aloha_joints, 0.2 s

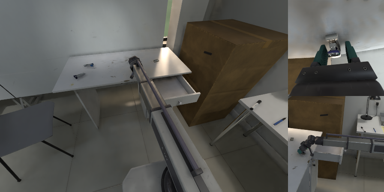R joints -4 179 180 -19 -58 34, 907 9 777, 55 -24 -80, 41 91 1, 50. Torso joints 454. Camera 34 152 1337, 68 -16 -71, -22 -97 0
[-0.070, 0.179, 0.180, -0.335, -1.016, 0.592, 0.54, 0.454]

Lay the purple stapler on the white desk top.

[-0.070, 0.179, 0.179, -0.335, -1.015, 0.592, 0.54, 0.477]
